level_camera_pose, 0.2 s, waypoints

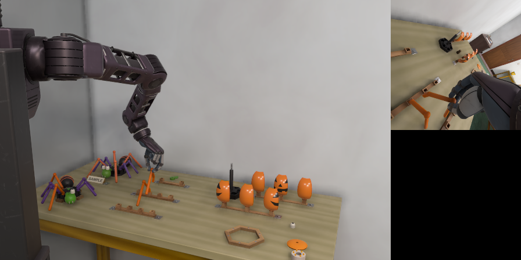R -154 481 1337, -16 97 -16, 97 12 -22, 5, tips 12 29 104, 20 47 105, 5 46 105, -8 35 47, -18 35 43. Base. Camera 611, 0 24 97, 100 0 0
R462620584484597484597512478005t500500500i500500500m500500500r500500500l500500500 B500500500

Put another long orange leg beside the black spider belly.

R459617585488597481599511494000t502509498i499497499m500495497r499501500l500499501
